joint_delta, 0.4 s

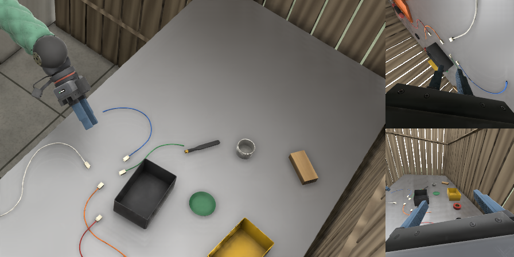R joints 23 -1 -5 86 80 -71 92, 863 19 244, 28 96 -7, 91 -24 33, 110. L joints -33 30 12 125 36 -36 41, 526 432 88, 83 -17 -53, -24 75 -61, 30. Torso joints 916. Camera 1108 -235 1405, -23 52 -82, 79 59 16

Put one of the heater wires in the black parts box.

R499500500501500500500500 L569620352485373455329500
